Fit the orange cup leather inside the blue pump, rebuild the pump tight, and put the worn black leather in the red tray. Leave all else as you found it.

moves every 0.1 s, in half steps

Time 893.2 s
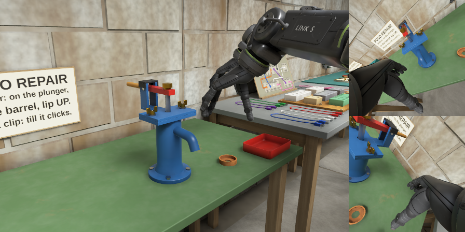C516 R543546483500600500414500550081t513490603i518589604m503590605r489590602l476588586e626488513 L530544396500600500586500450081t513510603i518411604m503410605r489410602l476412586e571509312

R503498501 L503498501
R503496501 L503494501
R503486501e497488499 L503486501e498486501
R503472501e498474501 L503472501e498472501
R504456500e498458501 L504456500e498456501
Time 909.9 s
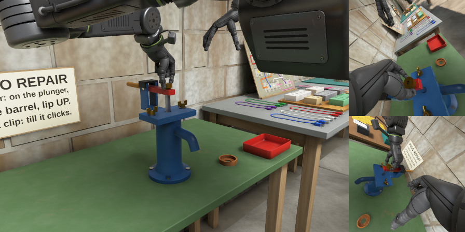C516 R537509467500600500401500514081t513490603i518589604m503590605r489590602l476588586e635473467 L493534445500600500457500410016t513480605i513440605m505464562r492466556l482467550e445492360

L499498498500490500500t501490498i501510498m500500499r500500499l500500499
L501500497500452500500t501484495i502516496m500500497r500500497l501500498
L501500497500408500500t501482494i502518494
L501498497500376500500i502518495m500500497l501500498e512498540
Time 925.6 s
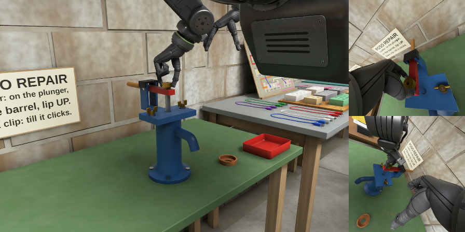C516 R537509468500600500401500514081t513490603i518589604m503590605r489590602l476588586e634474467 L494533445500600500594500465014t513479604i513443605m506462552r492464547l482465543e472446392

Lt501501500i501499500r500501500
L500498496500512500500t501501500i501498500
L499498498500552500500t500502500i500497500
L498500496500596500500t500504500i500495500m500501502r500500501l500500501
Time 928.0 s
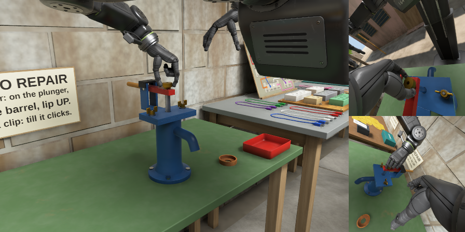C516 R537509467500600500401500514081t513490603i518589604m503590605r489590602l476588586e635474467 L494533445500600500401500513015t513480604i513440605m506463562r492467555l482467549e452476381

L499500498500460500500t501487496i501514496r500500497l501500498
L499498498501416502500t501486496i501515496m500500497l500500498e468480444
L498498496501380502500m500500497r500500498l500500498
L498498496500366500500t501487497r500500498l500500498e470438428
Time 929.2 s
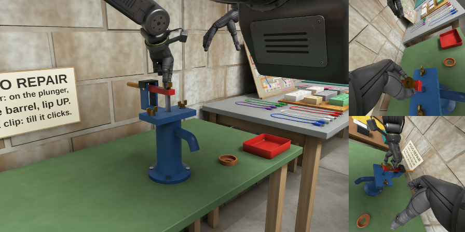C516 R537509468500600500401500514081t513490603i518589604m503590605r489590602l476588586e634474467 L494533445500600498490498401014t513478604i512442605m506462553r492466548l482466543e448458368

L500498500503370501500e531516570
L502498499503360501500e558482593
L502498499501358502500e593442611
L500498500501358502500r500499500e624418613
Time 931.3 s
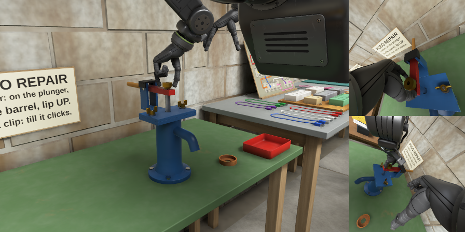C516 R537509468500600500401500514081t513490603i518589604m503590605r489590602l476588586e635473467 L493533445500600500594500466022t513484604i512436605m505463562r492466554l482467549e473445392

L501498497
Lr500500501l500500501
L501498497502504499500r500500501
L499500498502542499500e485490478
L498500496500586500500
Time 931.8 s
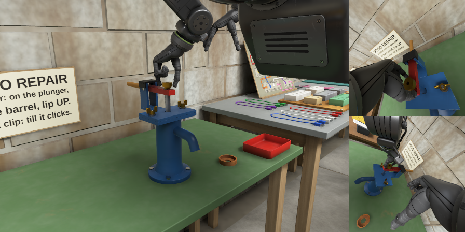C516 R537509468500600500401500514081t513490603i518589604m503590605r489590602l476588586e635473467 L494533445500600500589500454022t513484604i512436605m505463562r492467555l482467550e472444392

L500500496500622500500e414518423
L500498494500636500500e389552403
L498498494502640499500e388572395
L496498495502640499500e409568399
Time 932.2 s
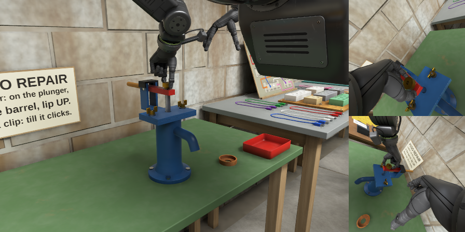C516 R537509467500600500401500514081t513490603i518589604m503590605r489590602l476588586e634474467 L494533445500600498531498405022t513484604i512436605m505463562r492466555l482467550e457450378

L497498497502626499500e440546423
L499498498504608498500
L500496500504594498500e494490481
L500496500504588498500e494506492
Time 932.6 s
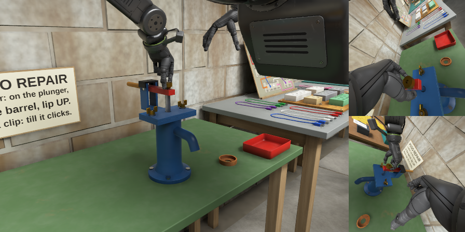C516 R537509467500600500401500514081t513490603i518589604m503590605r489590602l476588586e635474467 L493533444500600498467498406022t513484604i512436605m505463562r492466555l482467550e450454368

L499496503504584498500
L498498501502584499500
L500498500502592499500
L501498497501612497500
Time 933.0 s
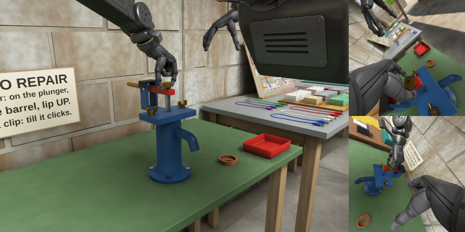C516 R537509467500600500401500514081t513490603i518589604m503590605r489590602l476588586e635474467 L493533445499600499425498434022t513484604i512436605m505463562r492466555l482467550e447463367

L503498497501628497500e513580553
L505498496500640496500
L506498498501626497500t500495500i501500500
L506498498501582497500
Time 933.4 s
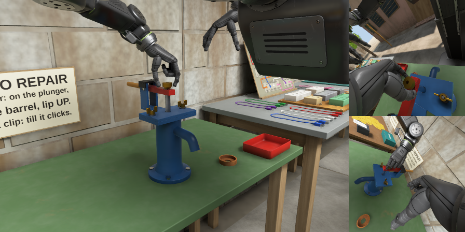C516 R537509468500600500401500514081t513490603i518589604m503590605r489590602l476588586e635474467 L493533445500600500400500503020t513482605i513436605m505463562r492466555l482467550e450475377

L503498497t500495500
Lt500499500i500502500
Lt500494499i500507500m500500499r500500499l500500499
Lt501489497i501513498m500500497r500500497l501500498
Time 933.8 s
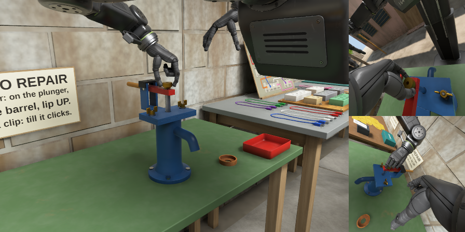C516 R537509467500600500401500514081t513490603i518589604m503590605r489590602l476588586e635474467 L493533445501600500401501512016t513479604i513439605m505463562r492466555l482467550e452477380

L499500498500480500500t501486496i501514497e495492493
L499500498498438501500m500500497l501500498
L499498498499396503500t501486497i502514497m500500497r500500498l500500498e466466432
L498498496501370502500r500500498
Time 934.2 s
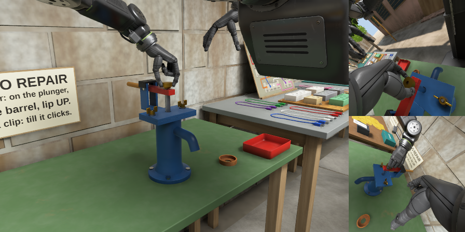C516 R537509468500600500401500514081t513490603i518589604m503590605r489590602l476588586e635474467 L493533445499600499401499483012t513477604i513441605m506463558r492467552l483467547e449474375

L500498496502368499500m500500497r500500498l500500498e478432436
L501498497503386497500
L502498499503404497500t501488496m500500498r500500498l501499498e518400491
L502500499502414499500m500500498r500500498e532398509
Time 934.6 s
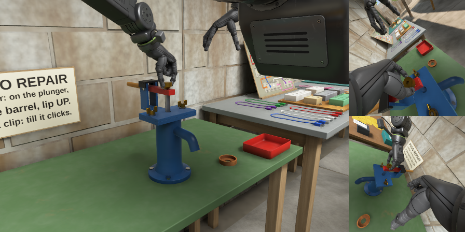C516 R537509467500600500401500514081t513490603i518589604m503590605r489590602l476588586e635474467 L493533445499600499436499424012t512477604i514441605m506463555r492467550l482467545e447461367

L502500495500418500500e523436508
L502500495499416498500t502487496m500499498r500499499l500500499e503494503
L501498497502412499500
L497498499504398498500
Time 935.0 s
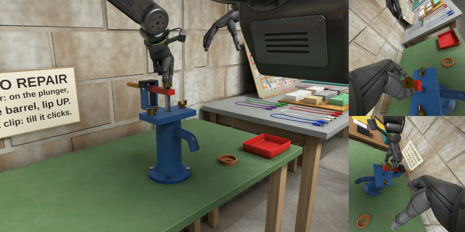C516 R537509468500600500401500514081t513490603i518589604m503590605r489590602l476588586e634474467 L494533444500600498486498401013t512477604i514441605m506462553r492466548l482466544e449455367

L498498501504382500500
L498498501503368501500r499499499l500499499e535512574
L500498500501360502500e566474598
L502498499501358502500e602434612
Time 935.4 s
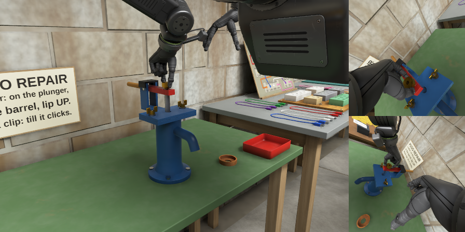C516 R537509467500600500401500514081t513490603i518589604m503590605r489590602l476588586e634473467 L494533445502600500558499418013t513477604i514441605m506462553r491465548l482466543e453457377

L502498499499356503500e633416612
L499498498500384504500t503487496r500499499e619428585
L498496496500430504500t503487497i501512497l500499500
Lt501493499i500506499
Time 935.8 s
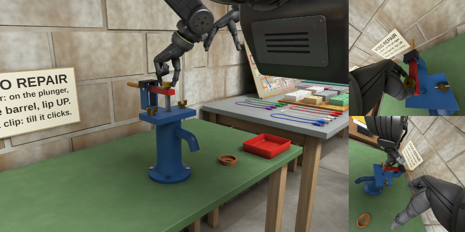C516 R538509468500600500401500514081t513490603i518589604m503590605r489590602l476588586e634474467 L494533445500600500594500465013t513478604i514442605m506462553r491464547l482465543e472445392

L496498495500492500500t499500500i500499500r500501501l500501500
Lt499501500i500499500l500501500
L498500496500502500500t500501500i500498500
L501500497500530500500t500501500i500498500
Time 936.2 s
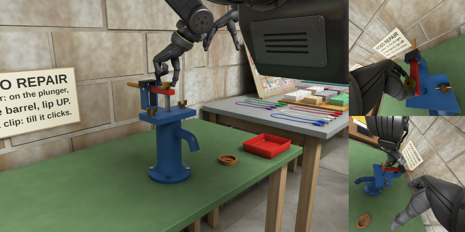C516 R537509468500600500401500514081t513490603i518589604m503590605r489590602l476588586e634474467 L493533445500600500594500465017t513480605i514440605m506462553r491465548l481466543e473445392

L501500497500576500500t500502500i500496500e465488462
L498498496500614500500t499502499i500498500e426508431
L500498494500634500500e397540408
L498498494500640500500e390562396
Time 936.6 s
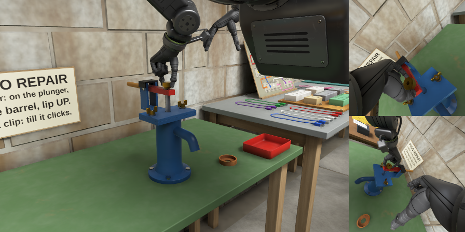C516 R537509467500600500401500514081t513490603i518589604m503590605r489590602l476588586e634474467 L494533445500600499555499417020t512482604i514437605m506462553r491465548l481466543e463446383

L498498494502642499500t500502500m500501504r500500502l500500502e406564398
L498498496502632499500i499499500m500500505r500501505l501501503e430552414
L499498498504616498500m500500505l501501505
L500498500504600498500m500500505r500500502e487500473
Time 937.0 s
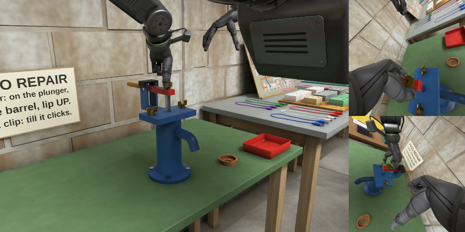C516 R537509467500600500401500514081t513490603i518589604m503590605r489590602l476588586e635474467 L493533444500600498483498401022t512484604i513437605m506463558r492466552l482467547e450454369

L499496503504592498500t500501501m500501504r500500502l500500503e493506488
L499496503504588498500m500501503
L501496502504588498500r500500502
L499498498502594499500r500500502l500500501
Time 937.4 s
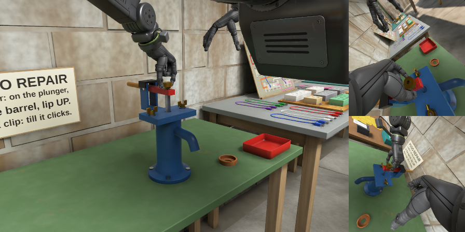C516 R537509468500600500401500514081t513490603i518589604m503590605r489590602l476588586e635474467 L493533445499600499437499423022t512485605i513437605m506464562r492466554l482467549e448459367

L500498496501610497500
L503498497501626497500e512580551
L504498498500638496500
L506496498500628496500t500495500i500504500
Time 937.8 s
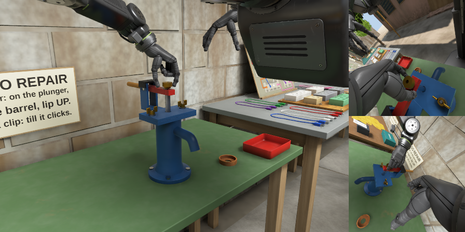C516 R537509467500600500401500514081t513490603i518589604m503590605r489590602l476588586e634474467 L493533445499600499401499484022t512485605i513436605m506464562r492466555l482467550e448473373

L506496498501588497500t500494500i500505500e534520562
Lt500494500i500505500
Lt500498500i500502500
Lt501493499i501507499r500500499l501500499
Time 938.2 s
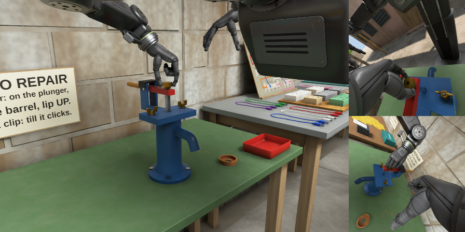C516 R537509467500600500401500514081t513490603i518589604m503590605r489590602l476588586e635474467 L494533445501600500401501512015t512480605i513441605m506464562r492466555l482467550e452476380

Lt502488497i502512497m500500498r500500497l501500498
Lt502485496i502515496m500500497
Ll500500498
L499498498500498500500t501485496i501515496m500500497r500500498l500500498
L499498498500466500500r500500498
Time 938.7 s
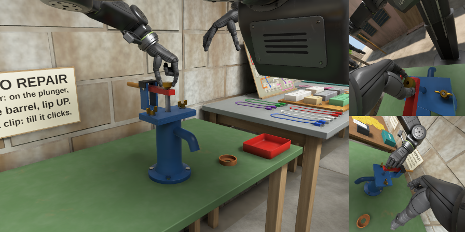C516 R537509468500600500401500514081t513490603i518589604m503590605r489590602l476588586e635474467 L493533445500600500401500512012t512477604i513442605m506464559r492467553l482467547e452476380

L499500498500422500500t501486496m500500497r500500498l501500498
L498500496500384500500t501488497i502513497r500500498e462468425
L498500496500366500500t501490497i502510497m500500497r500500498l500500498
L498498496502372499500t501492498i502509498r500499498
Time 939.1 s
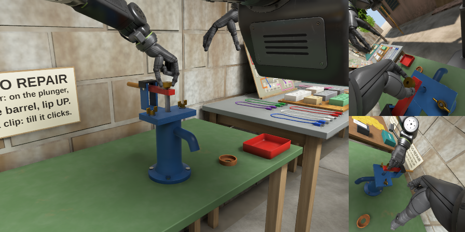C516 R537509467500600500401500514081t513490603i518589604m503590605r489590602l476588586e635474467 L493533445499600499409498458012t512477604i512442605m506464555r492467550l482467545e447471370

L501498497504390498500m500499498l500499498e503410471
L501498497503406497500t501489497i502512497r500499499
L503498497501412497500t501486496i502515496m500499499r500499499e525416507
L504500494499414498500l500499499e510470504
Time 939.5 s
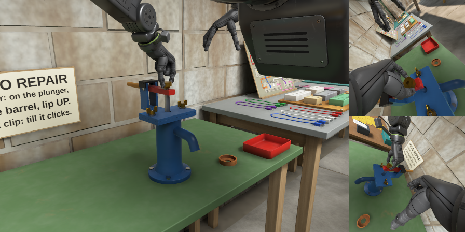C516 R537509468500600500401500514081t513490603i518589604m503590605r489590602l476588586e634473467 L493533445499600500450499413013t513477604i514442605m506463553r492465548l482466543e449455367

L503498497499410498500t501486496
L499498498502402499500r500499499
L498498501503386501500
L498498501503370501500e527518565
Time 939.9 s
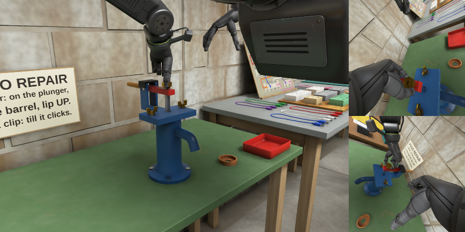C516 R537509467500600500401500514081t513490603i518589604m503590605r489590602l476588586e634474467 L494533444500600498504498400012t512477604i514442605m506463553r492464547l482465543e449458369

L500498500503360501500e555488592
L502498499503358501500e590448608
L502498499501358502500e622420612
L499498498500374504500e626422595
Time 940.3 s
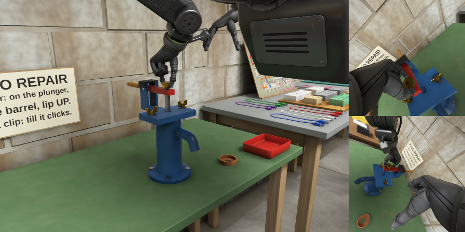C516 R537509468500600500401500514081t513490603i518589604m503590605r489590602l476588586e634474467 L494533445502600500575499434013t512477604i514442605m506463553r492464547l482465542e461452385

L498496496500416504500
Lt501491498i500509498
L496498495t500498500i500501500
Lt500501500i500499500
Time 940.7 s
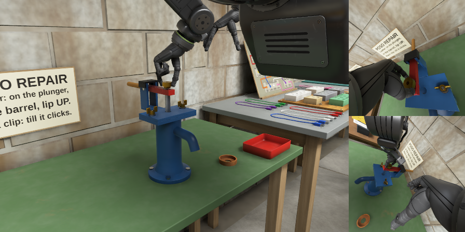C516 R537509468500600500401500514081t513490603i518589604m503590605r489590602l476588586e634474467 L494533445500600501594500465014t512478605i513442605m506463553r492464547l482465542e472446392

Lt500501500i501498500
L501498497500520500500t500501500i500498500e498494494
L501500497500562500500t500502500i500497500
L499500498500604500500t500503500e441500442
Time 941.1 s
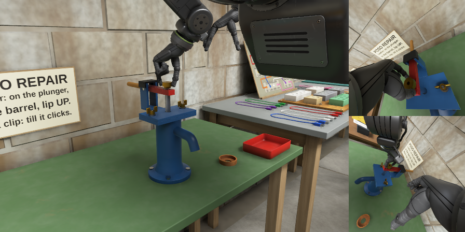C516 R537509468500600500401500514081t513490603i518589604m503590605r489590602l476588586e635473467 L494532445500600500589500454017t512481605i514440605m506463553r492464547l482465542e471445390

L500500494500630500500e404534414
L500498494500638500500e394554401
L498498494502640499500t500502500m500500502r500500501l500500501e401566396
L497498497502634499500i499499500m500500505r500501503l500501503e429548412
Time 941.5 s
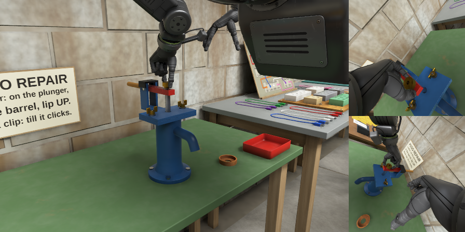C516 R537509467500600500401500514081t513490603i518589604m503590605r489590602l476588586e635474467 L494533445500600499532499405021t512483605i514438605m506463553r492464547l482465543e455451375

L499498498502616499500m500501506l500502505
L501498497504598498500i499499500m500501506r500501505l500501503
L500496500504584498500t501501500e505478491
L499496503504580498500r500501504l500500501
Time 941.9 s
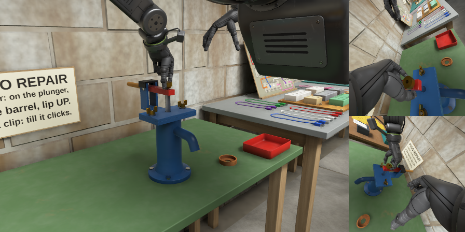C516 R537509467500600500401500514081t513490603i518589604m503590605r489590602l476588586e635474467 L494533444500600499470499405022t512485605i513437605m506464560r492466552l482466547e451451368

L499496503502580499500r500500502
L500498500502582499500m500500501r500500502l501501503
L500498496501592497500
L500498496501610497500e491598525
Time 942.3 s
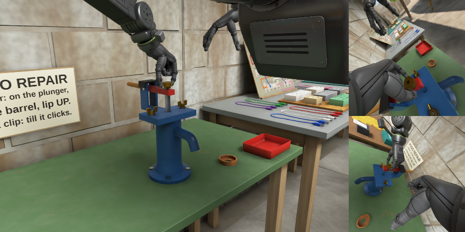C516 R537509468500600500401500514081t513490603i518589604m503590605r489590602l476588586e635474467 L493533445499600499434499425022t513485605i513437605m506464561r492466555l482467549e447463367

L503498497501628497500
L504498498501638497500e533562581
Re496506502 L506498498501624497500t500495500i500504500
L503498497501582497500t500494500i500505500
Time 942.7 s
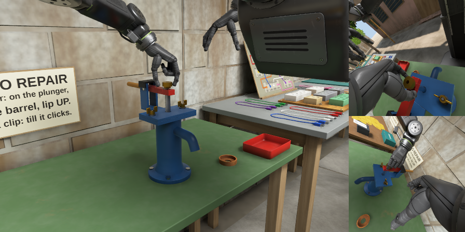C516 R537509468500600500401500514081t513490603i518589604m503590605r489590602l476588586e635473467 L493532445500600500400500496021t513484605i513438605m506464562r492466555l482467550e450474377

Li500505500
Lt500498500i500502500
Lt500494498i501507498m500500499r500500499l500500499
L501498497499498503500t501491497i502510497m500500497r500500497l500500498
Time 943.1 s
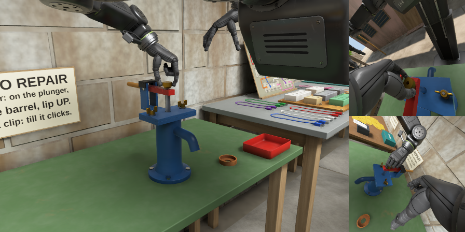C516 R537509467500600500401500514081t513490603i518589604m503590605r489590602l476588586e635474467 L493532445501600500401501514015t513480605i513440605m506464562r492466555l482467550e452476380

L499498498498480501500t501494498i501507498e495492493
Re496502502 L499498498500438500500t501493499i501508499m500500497l501500498
L499498498501396502500t500492499m500500497r500500498l501500498e464468435
L498500496501370502500t500491498i501509498r499500498e467446425
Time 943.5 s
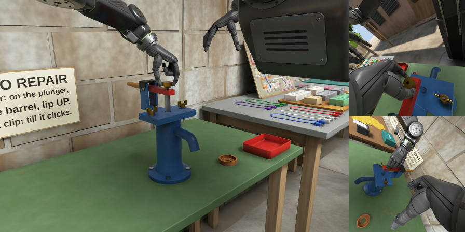C516 R537509468500600500401500514081t513490603i518589604m503590605r489590602l476588586e635474467 L493533445499600499401499485014t513479604i513441605m506464558r492466552l483467547e449474375

L500498496502368499500t500490498i501511498m500500497r499500498l500500498
L500498496503386497500t500489497i501512497r500500498l500500498
L501498497503404497500t500487497i501514497m500500498r500500498e515406485
L502498499502416499500i502515496m500499498r500499498l500499498e537392511
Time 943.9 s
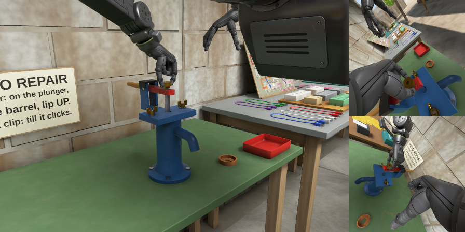C516 R537509467500600500401500514081t513490603i518589604m503590605r489590602l476588586e634474467 L493533445499600499434499424013t513478604i513442605m506464555r492466550l482467545e447460367

L502498495500422500500e534416514
L504498494499424498500i502514496r500499499e510474504
L502498495501422497500t501486496r500499499l500499499
L497498499504426498500
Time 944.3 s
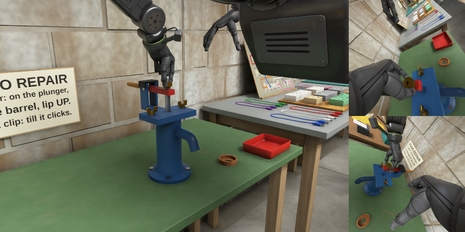C516 R537509468500600500401500514081t513490603i518589604m503590605r489590602l476588586e634474467 L494533444500600498474498403014t513478604i513442605m506463553r492465548l482466543e450452368

L496498502504446500500
L498498501
hold
L501498497t499491498i501509498r500499499l500499500
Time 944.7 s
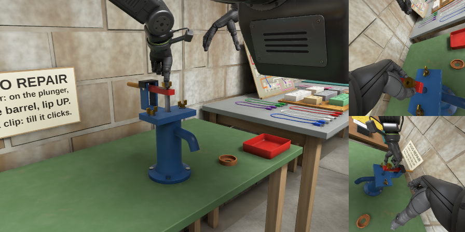C516 R537509468500600500401500514081t513490603i518589604m503590605r489590602l476588586e634474467 L493533445500600500497500400013t514478604i513442605m506463553r492465548l482465543e450455369

Lt499495499i501505499
Lr499500500l500500501
L499494498i501506499m500500501r500500501
L499490498
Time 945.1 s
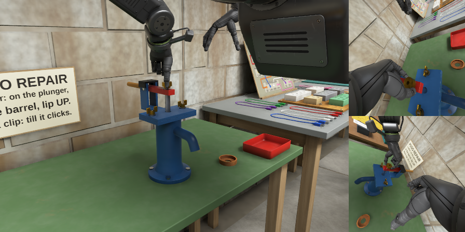C516 R537509468500600500401500514081t513490603i518589604m503590605r489590602l476588586e634474467 L493532445500600500497500400014t514479604i513441605m506463553r491464547l482465543e450455369

L501488497
hold
hold
hold
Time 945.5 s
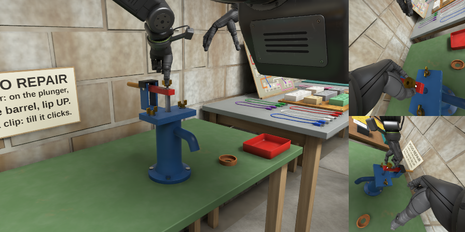C516 R537509467500600500401500514081t513490603i518589604m503590605r489590602l476588586e634474467 L494531445500600500497500400015t514479604i513441605m506463554r492464548l482465544e450454368

hold
L497478497
L491460493
L466458480500498500500
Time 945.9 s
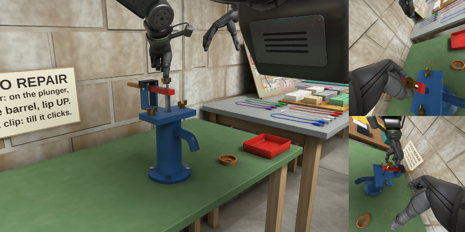C516 R537509468500600500401500514081t513490603i518589604m503590605r489590602l476588586e634474467 L493528445500600500498500400014t513479604i513441605m506463554r492464548l482465544e450453367

L438470465e473506429
L410484450500496500500t499493498i501508498e460534404
L392492443500494500500t499491498i501509498e460548391
L384498440500492500500t500490497i501511497m500500499
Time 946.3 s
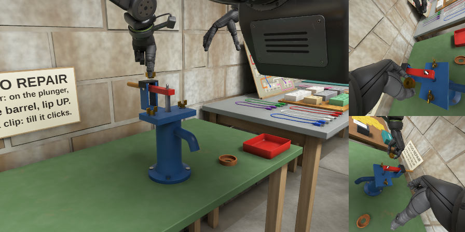C516 R537509468500600500401500514081t513490603i518589604m503590605r489590602l476588586e634474467 L480524438500600500500500400014t513479604i513442605m506463554r492464548l482465544e444456352

L382502438t501488497i501512497r499500499l500500499e477552393
L384512440500494500500t501487497i502513497
L389524440500492500500i502514496
L399546444t501485496i502515496e497552430
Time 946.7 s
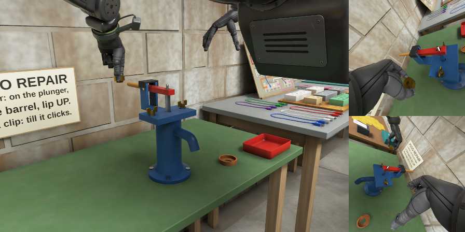C516 R537509467500600500401500514081t513490603i518589604m503590605r489590602l476588586e634474467 L462526429501600500503500400014t513478604i513442605m506463553r491464547l481465543e441464334

L411570452499494503500e498550449
L431594464e498544479
L453612474e496542502
L474622485e494548518
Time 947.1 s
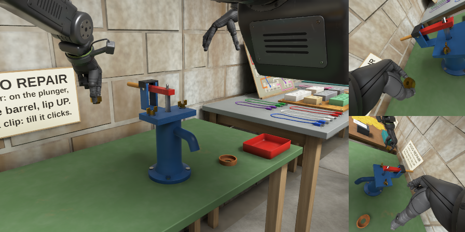C516 R537509467500600500401500514081t513490603i518589604m503590605r489590602l476588586e634474467 L446541421500600500506500400013t513478604i512442605m506463553r491464547l481465543e441472328

L490628491500500500500
L500630496
L504630498
L506630498
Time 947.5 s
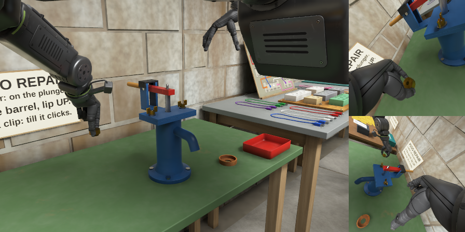C516 R537509467500600500401500514081t513490603i518589604m503590605r489590602l476588586e634474467 L445560420501600500506500400013t513478604i512442605m506463553r491464547l481465543e440481333

L504630500
L504628500
L504624500
L506606498
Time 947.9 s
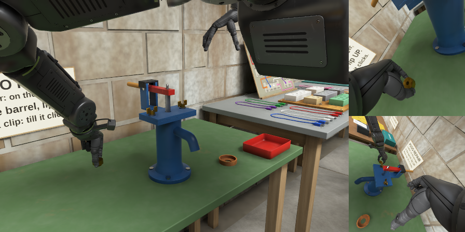C516 R537509467500600500401500514081t513490603i518589604m503590605r489590602l476588586e634474467 L445585420501600499506499400013t513478604i512442605m506463553r491464547l481465543e441493340

L506582500
L504548500
hold
hold
